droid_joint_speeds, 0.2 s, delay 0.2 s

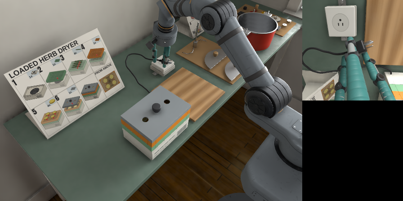R joints 6 1 49 65 -22 66 25, 726 -106 117, 16 -9 -98, -74 -67 -6, 45. Torso joints 730. Base. Camera 104 610 888, 46 -48 -74, -72 -69 0

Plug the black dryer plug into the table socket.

[0.46, -0.19, -0.25, 0.96, 1.95, -1.15, -1.38, 0.76, 0.000, 0.000, 0.000, 0.00]
